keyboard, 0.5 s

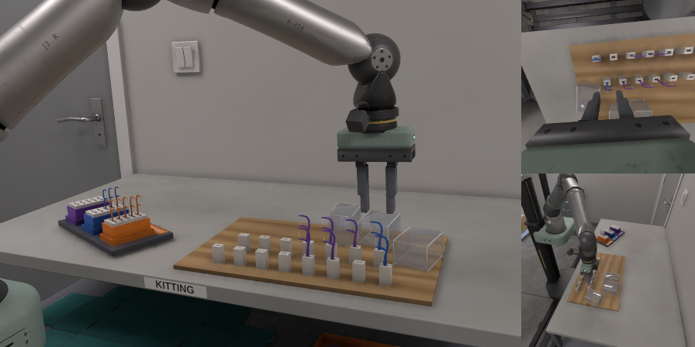R 173 248 796, 3 100 -2, -92 3 39, 29. Base. Camera 359, -1 23 97, 100 5 0

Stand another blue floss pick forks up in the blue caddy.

> a1 f8
